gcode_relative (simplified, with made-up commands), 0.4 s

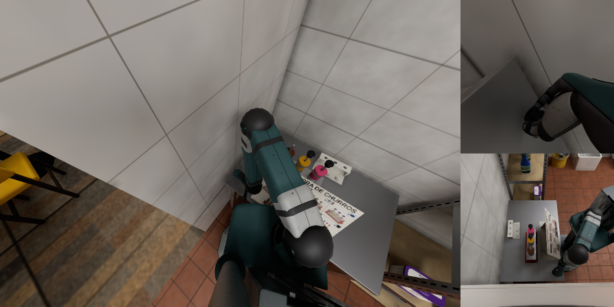R 377 205 30, 37 -19 -91, 46 89 1, 12, tips 15 28 124, 15 65 125, 7 45 63. Base. Camera 5 189 931, 49 12 -86, 24 -97 0

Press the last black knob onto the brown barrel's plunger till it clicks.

G91 G1 X-0.4 Y-6.3 Z-3.4 A-8.2 B-16.8 C15.1 S0.0
